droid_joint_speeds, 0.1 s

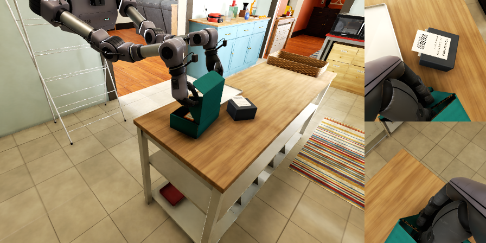R joints 56 -14 49 -8 -84 105, 742 -102 196, 34 64 -69, 15 -76 -63, 10, tips 14 30 126, 21 53 125, 5 56 126, -11 52 122, -29 49 109. L joints 57 -12 48 -5 -83 102, 745 117 196, 31 -66 -68, -18 -75 64, 9, tips 14 -32 126, 21 -54 126, 5 -58 126, -11 -54 121, -29 -50 110. Torso joints 439. Base. Camera 1046 -744 592, -40 71 -58, 85 52 5

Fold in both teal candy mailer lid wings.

[-0.44, -0.04, 0.67, -0.03, -0.14, -0.19, 1.00, 0.000, 0.000, 0.000, 0.000, 0.000, 0.000, 0.000, 0.000, 0.000, 0.000, 0.000, 0.000, 0.000, 0.000, 0.000, -0.45, -0.03, 0.69, -0.05, -0.15, -0.19, 1.00, 0.000, 0.000, 0.000, 0.000, 0.000, 0.000, 0.000, 0.000, 0.000, 0.000, 0.000, 0.000, 0.000, 0.000, 0.000, 0.000, 0.000, 0.000, 0.00]
